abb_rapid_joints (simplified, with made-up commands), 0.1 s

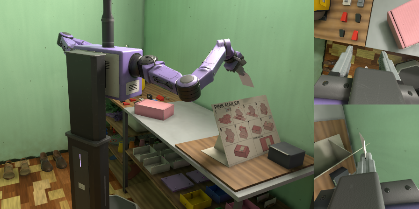R joints 112 119 95 120 -84 -82 -43, 413 -601 406, 71 -30 -64, 58 -25 77, 0. L joints 131 66 41 135 -99 -72 62, 477 241 226, 53 2 -85, -45 -84 -30, 59. Torso joints 777. Base. Camera -1010 -976 649, 81 51 -30, 54 -84 4
T_ROB_R: MoveAbsJ [111.8,118.8,94.5,119.6,-83.6,-81.6,-43.3], v10, fine, tool0;
T_ROB_R: g_MoveTo 0.2;
T_ROB_L: MoveAbsJ [131.0,65.5,41.4,134.6,-98.6,-71.5,62.2], v10, fine, tool0;
T_ROB_L: g_MoveTo 59.5;
Set_torso [776.9];
Set_base [0.0,0.0,0.0];

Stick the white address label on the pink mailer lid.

T_ROB_R: MoveAbsJ [110.0,113.7,95.4,125.8,-84.9,-84.5,-33.0], v400, fine, tool0;
T_ROB_R: g_MoveTo 0.0;
T_ROB_L: MoveAbsJ [131.0,65.6,41.4,134.6,-98.5,-71.5,62.2], v10, fine, tool0;
Set_base [-0.1,0.0,0.0];
